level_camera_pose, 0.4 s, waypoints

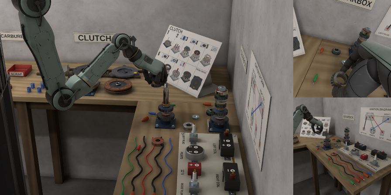R 40 745 1755, 13 94 32, 94 -1 -33, 25, tips 19 26 148, 20 86 149, 8 54 76, -14 51 67. Base. Camera 1786, 0 42 91, 100 1 0
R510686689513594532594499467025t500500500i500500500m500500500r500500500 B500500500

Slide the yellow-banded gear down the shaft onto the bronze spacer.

R518670669512594532595499468009t502527493i504474493
